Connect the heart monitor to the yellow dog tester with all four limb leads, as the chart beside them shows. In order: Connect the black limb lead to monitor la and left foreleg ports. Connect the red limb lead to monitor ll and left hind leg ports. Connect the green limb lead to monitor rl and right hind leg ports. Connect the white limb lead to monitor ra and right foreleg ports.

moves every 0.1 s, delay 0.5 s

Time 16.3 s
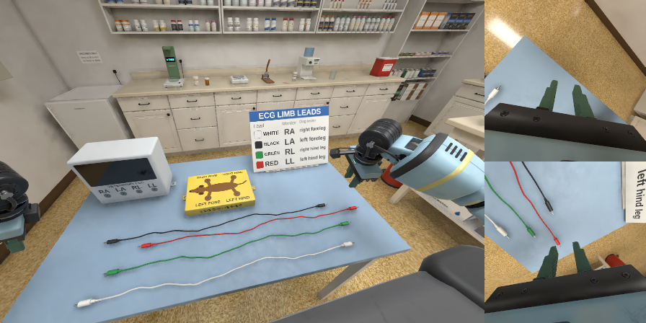C539 R596606354517597519504480598030e628569280 L349604299458590489437480575030e363520236

L489497476505492496500e494513467
L493500479504493495500e495516470
L497504482504494495500e495522473
L500505487505496495500e496524476
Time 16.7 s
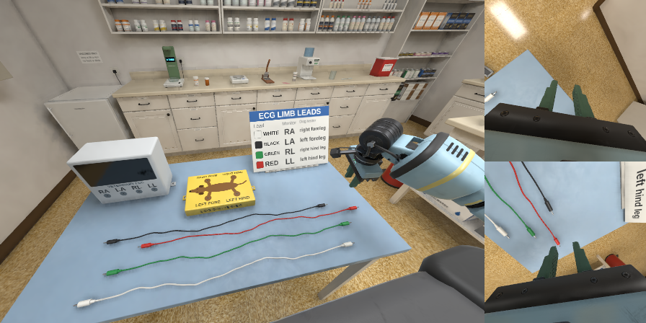C539 R596606353517597519504480598030e628569280 L338598286462592490425476561030e358522219

L503507491504499494500e497525481
L505507495504501494500e498526486
L507506499504502495500e500525490
L509505503504504496500e499524494
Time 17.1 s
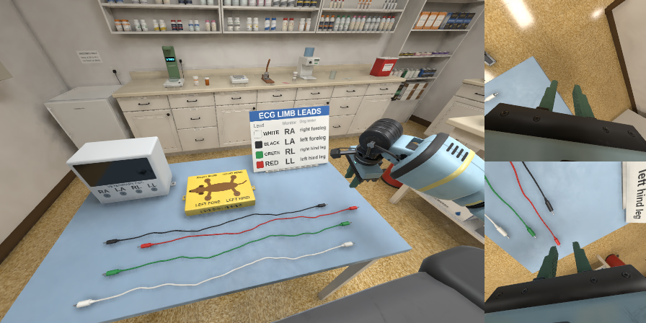C539 R596606353517597519504480598030e628569280 L335598277470595494417477550030e355529205

L510505507503506497500e499525497
L510503510503507497500e501524500
Re500503500 L512502513503508497500e500524504
L513498516504508498500e500521508
